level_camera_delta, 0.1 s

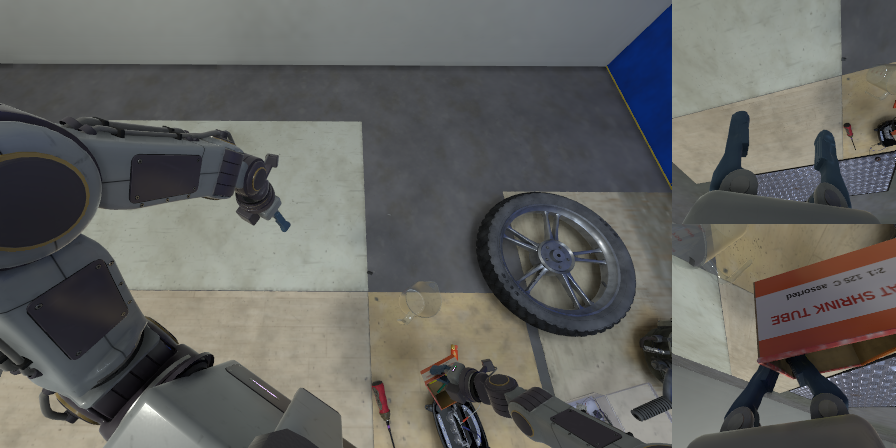R 271 782 -126, -45 89 8, 53 35 -77, 0. L -149 523 221, 0 100 0, 86 0 -50, 72. Base. Camera 1026, 0 93 36, 100 0 0

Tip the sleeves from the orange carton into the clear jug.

R514488575514514497500 L500500500
